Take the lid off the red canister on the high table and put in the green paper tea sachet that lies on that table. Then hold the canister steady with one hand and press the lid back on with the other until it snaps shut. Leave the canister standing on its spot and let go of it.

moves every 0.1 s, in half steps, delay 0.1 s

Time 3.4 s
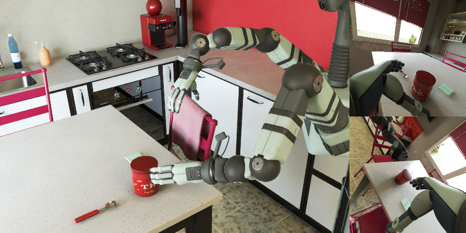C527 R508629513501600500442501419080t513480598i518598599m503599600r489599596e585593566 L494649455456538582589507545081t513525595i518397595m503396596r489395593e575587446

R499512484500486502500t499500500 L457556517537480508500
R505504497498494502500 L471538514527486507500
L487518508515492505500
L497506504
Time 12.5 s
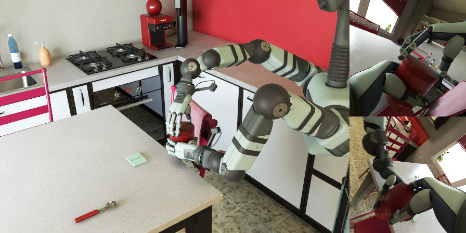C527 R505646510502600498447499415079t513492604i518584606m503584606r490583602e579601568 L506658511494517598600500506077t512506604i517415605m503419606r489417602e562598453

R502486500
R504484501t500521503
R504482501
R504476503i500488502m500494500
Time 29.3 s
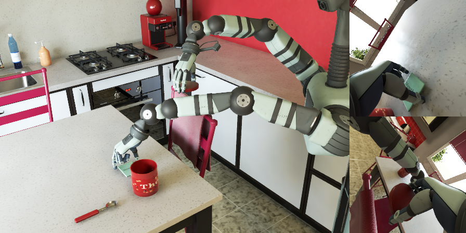C527 R511623544501600497447498415078t512492604i517583606m503584606r490583602e590587590 L456675502500600500594500533049t513503605i512421606m505463562r492466555e553618497

L506506501t500485502i501516501m500500497r500500497
Rt502517503m500495500 Lt500485501
L506504499t500493500i500505500m500500497
Lm500500497r500500498
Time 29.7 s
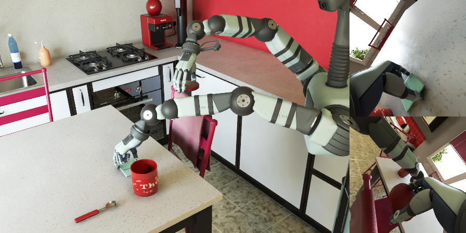C527 R512622544501600497447498415078t513492604i517583606m503584606r490583602e590587590 L457675502500600500594500533036t513496606i513431607m505463559r492466552e553618497

Li500502499r500500498
Lt500495500i500503498m500500497r500500498
Lt500486500i501509498r500500498
Lt500483500i501512498m500500498r500499498
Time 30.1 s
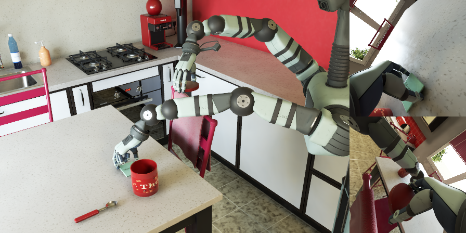C527 R512623544501600497447498415078t514492604i517583606m503584606r490583602e590587590 L457675502500600500594500533037t513497606i513432605m505463556r492466550e553618497

Lt500482500i501511497m500500498
Lt501485500i501508498m500500498r500499498
Rt499517503 Li501508497m500499498
Lt501487499i501510497r500499499
L504506501
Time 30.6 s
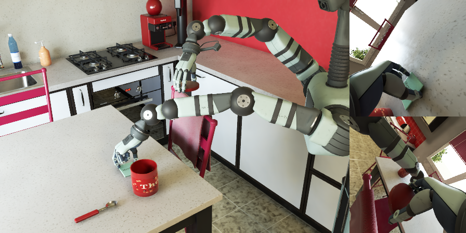C527 R512622544501600497447498415078t513492604i517583606m503584606r490583602e590587590 L457675502500600500594500533032t513492606i513434603m505462553r492465548e553618497

L505506505
L506506513
L506506523
L507506532
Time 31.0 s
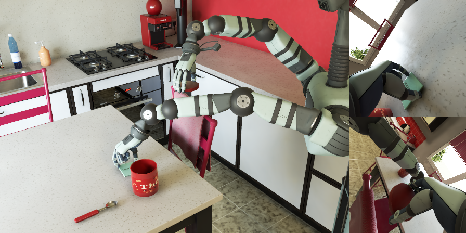C527 R512623544501600497447498415079t513492604i517583606m503584606r490583602e590587590 L457675504500600500594500533031t511491606i513433603m505462553r492465547e553619498

L509506534
L509504532
L507504530t505488500r499499499
L506506523
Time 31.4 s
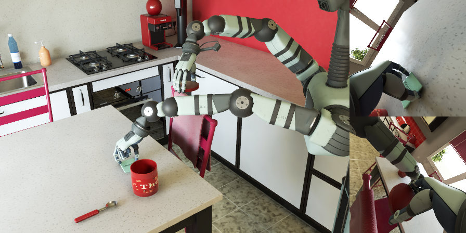C527 R512623544501600497447498415079t513492604i517583606m503584606r490583602e590587590 L457675510500600500594500533031t510491606i513433603m505462553r492464547e553621500

hold
L507506505
hold
hold
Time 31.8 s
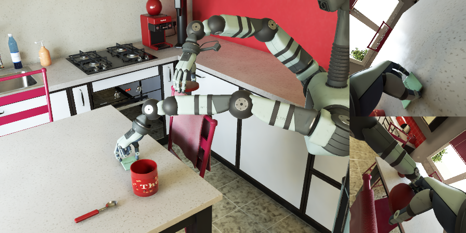C527 R512622544501600497447498415079t513492604i517583606m503584606r490583602e590587590 L457675512500600500594500533031t511491606i513432603m505462553r491464546e553622500

L506504503t504492500i501509499
L506502503t501497500i500503500
L504498501t499500500i500500501
L504494499t500501500i500499501
L507486495504498503500i500499502
